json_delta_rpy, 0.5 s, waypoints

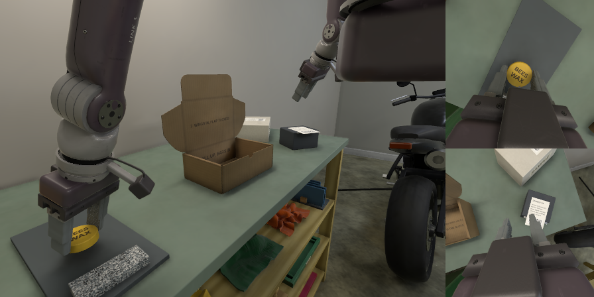R 365 -297 221, 52 -23 -83, -16 -97 17, 40. L 425 436 51, 33 13 -94, 37 -93 0, 52. Base. Camera 38 517 285, 62 -72 -30, -76 -65 -2

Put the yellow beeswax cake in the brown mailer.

{"right": {"position": {"x": -0.6, "y": -1.2, "z": -0.3}, "rotation": {"roll": 0.1, "pitch": 0.0, "yaw": 0.0}}, "left": {"position": {"x": 21.3, "y": -155.5, "z": 73.2}, "rotation": {"roll": -0.2, "pitch": 0.0, "yaw": -7.8}, "grip": 0.50}, "base": {"forward": 0.1, "left": 0.0, "turn_left": 0.0}}
